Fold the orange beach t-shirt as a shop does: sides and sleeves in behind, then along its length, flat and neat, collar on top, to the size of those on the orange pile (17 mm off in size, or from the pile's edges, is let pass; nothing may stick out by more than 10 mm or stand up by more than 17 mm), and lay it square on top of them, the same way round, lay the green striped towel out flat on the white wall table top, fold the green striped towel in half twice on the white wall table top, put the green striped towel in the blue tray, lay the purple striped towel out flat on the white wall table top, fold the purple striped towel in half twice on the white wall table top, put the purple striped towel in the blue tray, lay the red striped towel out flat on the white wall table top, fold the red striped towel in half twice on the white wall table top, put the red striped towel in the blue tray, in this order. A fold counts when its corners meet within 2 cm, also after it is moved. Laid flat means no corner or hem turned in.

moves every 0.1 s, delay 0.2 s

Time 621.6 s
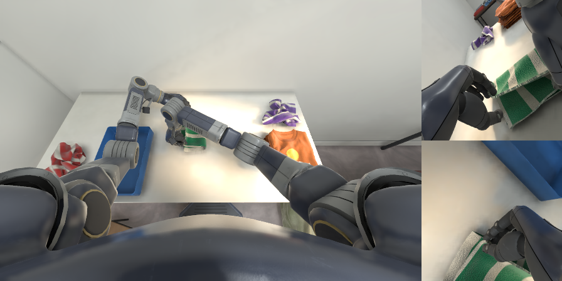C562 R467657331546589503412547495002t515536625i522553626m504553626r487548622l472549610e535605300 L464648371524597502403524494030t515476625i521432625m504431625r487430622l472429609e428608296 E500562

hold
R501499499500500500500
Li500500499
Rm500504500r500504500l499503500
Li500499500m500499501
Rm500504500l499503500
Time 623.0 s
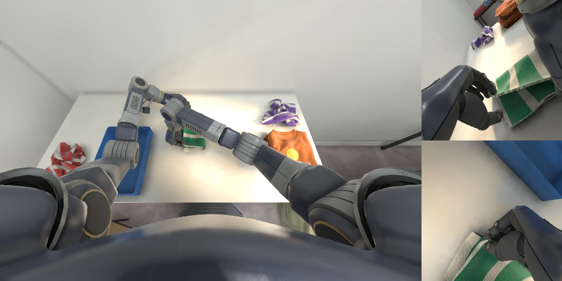C562 R466658332547588503412547495005t514540625i522554627m504565626r489557622l470560611e534604300 L464648371524597502403524494030t515476625i521431625m504430626r487430622l472429609e428608296 E500562

Rm500504500r500503500l500506500 Li500500501
Rr500503499l500505500
Rr500503499l500505500
R500498499r500504500l501506500 Li500499500
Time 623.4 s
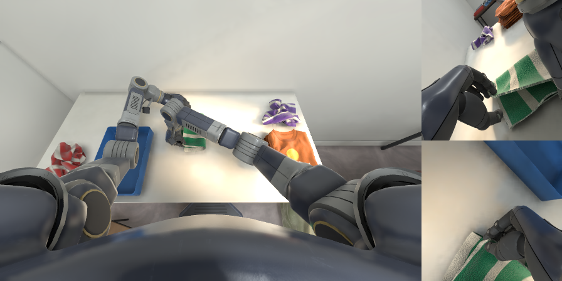C562 R466658332547588503412547495006t513541624i522554627m504570625r489561622l470566611e534604300 L464648371524597502403524494030t515476625i521431625m504431625r487430622l472429609e428608296 E500562

R500496498500500501500r499505501
R501494498500500502500r499505501l501505499e504498503
R501493498500500503500r499505500l501504499
R502491499500500504500r500505500l501504499 Li500500499
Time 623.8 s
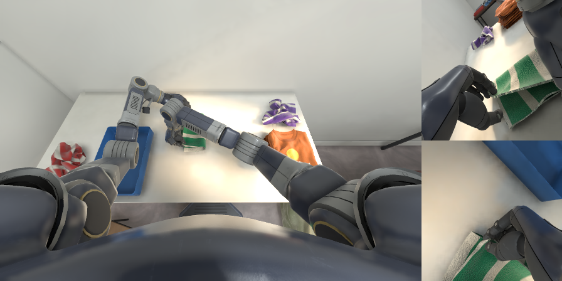C562 R466657331546589503412546495006t513542624i522554627m504572625r489566621l471573611e534604300 L464648371524597502403524494030t515476625i521431626m504431625r487430622l472429609e428608296 E500562

R503491497500500504500r500505500l501505499
R503492497500500504500r500505500l501505499
R503493497499500503500r500505500
R503494497499500503500r500505500 Li499499500
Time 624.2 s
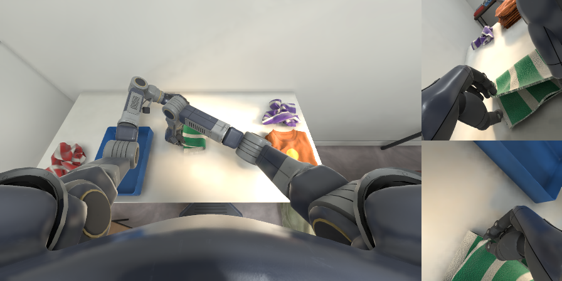C562 R466654331542591503409542495006t513543624i522554627m504572625r488572622l472579610e537605300 L464648371524597502403524494030t515476625i521431625m504431625r487430622l472429609e428608296 E500562

R503496497l500501500
R502498498500500501500 Li499499501
Lm501500501
hold
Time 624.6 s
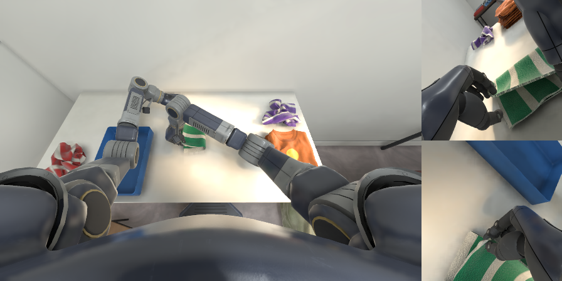C562 R467652330538593502408538495006t512543624i522554627m504572625r488578622l473582609e539607300 L464648371524597502403524494030t515476625i521431625m504431625r487430622l472429609e428608296 E500562

Lm501501500
Rm500496501
Rm499496501
Li500499500
Rm500496501
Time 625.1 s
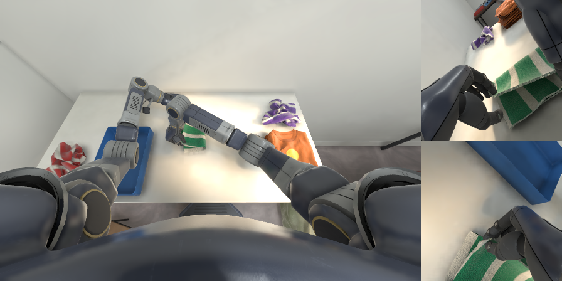C562 R467652330537593502407538495004t512543624i522554627m504570626r488578622l473583609e540607300 L464648371524597502403524494030t515476625i521431626m504430626r487430622l472429609e428608296 E500562

hold
Rm500496501
Rm500495500
Rm500495499 Li500499499m500501499
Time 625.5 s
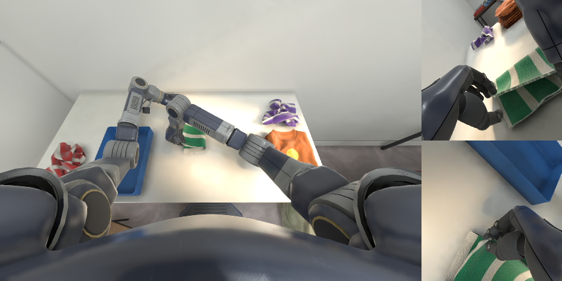C562 R467652330537593502407538495002t512543624i522554627m504565627r488578622l473583609e540607300 L464648371524597502403524494030t515476625i521431626m504430626r487430622l472429609e428608296 E500562

Rm500494499
Rm501494498
Rm501494498 Li499499500m500501500
Rm501494498
Li499499501
Rm500494498 Lm500501500
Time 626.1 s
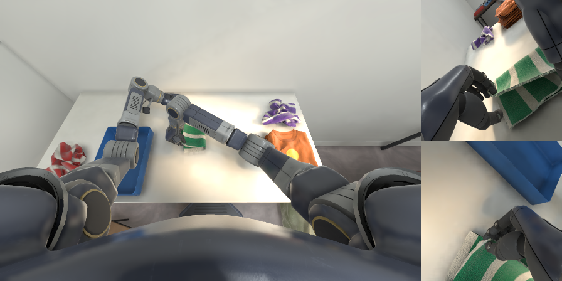C562 R467652330537593502407538495000t513542624i522554627m504561628r488578622l473583609e540607300 L464648371524597502403524494030t515476625i521431625m504431625r487430622l472429609e428608296 E500562

Rm500493498
R502499497
R502500495
R503500494
R504500493
R504500492
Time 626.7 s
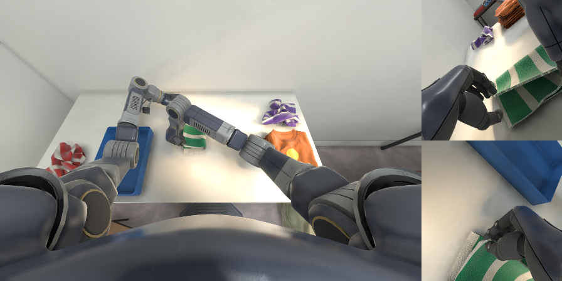C562 R467652329537593502407538495000t512542624i522554627m504560628r488578622l473583609e540607299 L464648370524597502403524494030t515476625i521431625m504431625r487430622l472429609e428608296 E500562

R504501492
R504501493 Li499500500
R503500494
hold
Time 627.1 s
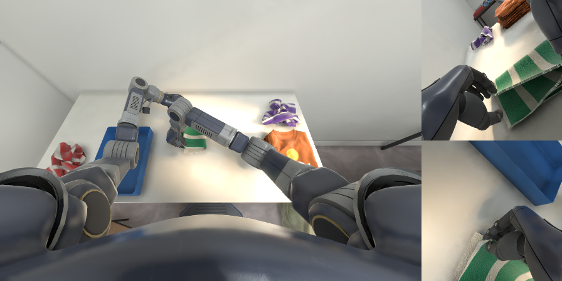C562 R469652327537593502407537495000t512542624i522554627m503560628r488578622l473583609e541609298 L464648370524597501403524494030t515476625i522430626m504431625r487430622l472429609e428608296 E500562

Lm501500500
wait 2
R500501497 L500500501501499499500i498501500
R500502498 L499502501501499497500
R500503499500500499500 L498504501501499496500
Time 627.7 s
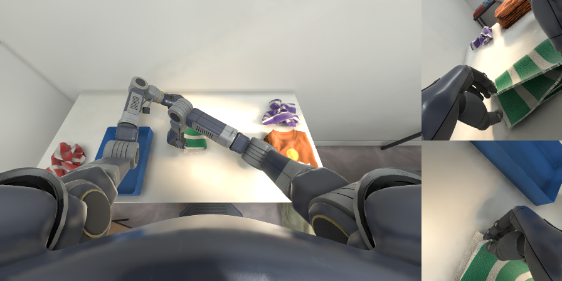C562 R469652326537593502407537495000t511542624i522554627m503560628r488578622l473583609e542609297 L464648370524597501403524494030t515476625i522430626m504431625r487430622l472429609e428608296 E500562

R499504499500500498500 L497506500501499495500
R499505500500500498500 L497508500501499494500i498501499
R499505501 L497509500501499494500m501499500
R499505501500500499500 L498509500501500495500i498500499
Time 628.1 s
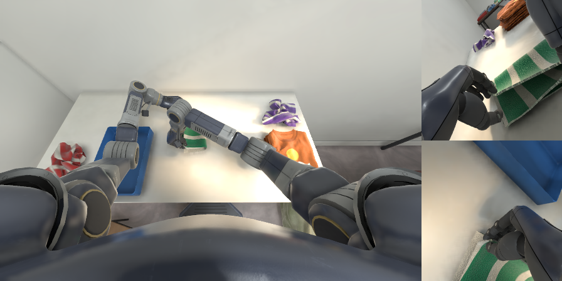C562 R469654327539592502408539495000t511542624i522554627m504560628r488578622l473583609e541609298 L463651370531595502405531494030t515476625i521431626m504431625r487430622l472429609e428608295 E500562

R499504500500500498500 L499509500501500496500i498500500
R500504500 L500509500501500496500
R500504500 L500508499500500497500
R500503499 L501506499500500498500
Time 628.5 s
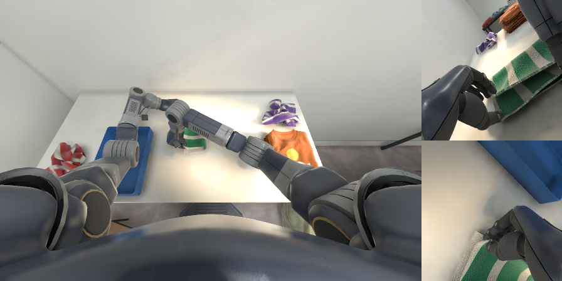C562 R468656328541591502409541495000t511542624i522554627m504560628r488579622l473583609e539608298 L463655370538593503408538494030t515476625i521431625m504430625r487430622l472429609e428608296 E500562

R500501499500500499500 L501504499
hold
hold
Li499501500
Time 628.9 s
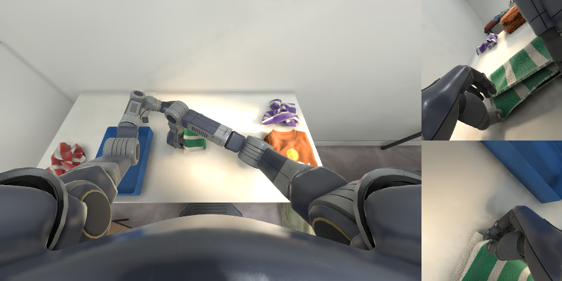C562 R468657328542591502410542495000t511542624i522554627m504560628r488579622l473583609e539608298 L462658370540592503409540494030t515476624i520431625m504430625r487430622l472429609e429606298 E500562

Lm500500501
L501500499i500501500
L501501499
R501500499 L501503499
L501503499t500501500
R501500500 L501503499m500500499
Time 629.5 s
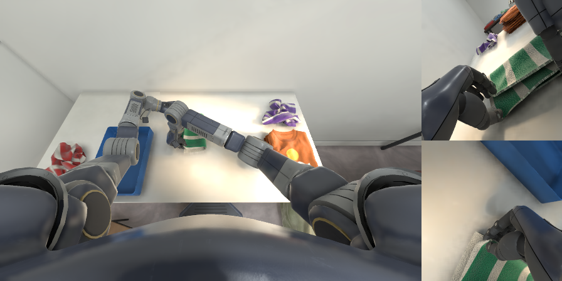C562 R468657328542591502410542495000t511542624i522554627m504560628r488579622l473583609e538607299 L462658370540592503409540494029t515475624i521431625m504431626r487430622l472429609e429606298 E500562

L502503500i499500500
R501499501 L502502502t500503500
R501499502 L502502503m501500500
R501500502 L502502503t499505501
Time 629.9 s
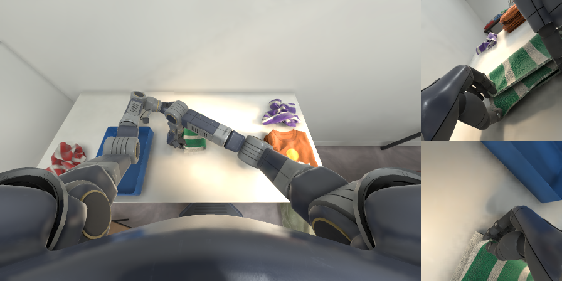C562 R468657329542591502410542495000t511542624i522554627m504560628r488578622l473583609e538607299 L462659371540592503409540494027t516473624i521431625m504431625r487430622l472429609e429606299 E500562

R501500501 L502501502t498505501
R501499501 L502501502t498506501
R500499501 L502502502t497506501
L503502503
